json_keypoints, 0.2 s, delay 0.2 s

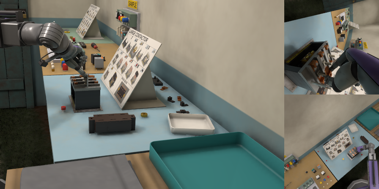R 625 -40 137, 61 23 -76, -38 92 -2, 0, tips 16 36 122, 16 63 122, 7 32 73, -8 30 66, -17 31 59. Base. Camera 928 -1185 479, -6 94 -34, 99 8 5
{"arm": {"points": [551.8, -68.0, 228.6, 628.5, -49.7, 137.5, 620.9, -31.2, 137.1], "thumb": [16.2, 35.9, 121.7], "index": [16.0, 62.8, 122.4], "middle": [7.1, 32.5, 73.4], "ring": [-7.7, 29.6, 65.9], "little": [-16.9, 31.0, 58.7]}, "base": [0.0, 0.0, 0.000]}

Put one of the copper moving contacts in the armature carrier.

{"arm": {"points": [551.6, -67.9, 219.7, 628.3, -49.6, 128.6, 620.7, -31.1, 128.1], "thumb": [16.2, 41.8, 119.7], "index": [16.9, 55.7, 121.3], "middle": [7.1, 32.5, 73.6], "ring": [-8.7, 29.5, 65.7], "little": [-16.9, 31.1, 59.0]}, "base": [0.0, 0.2, 0.000]}
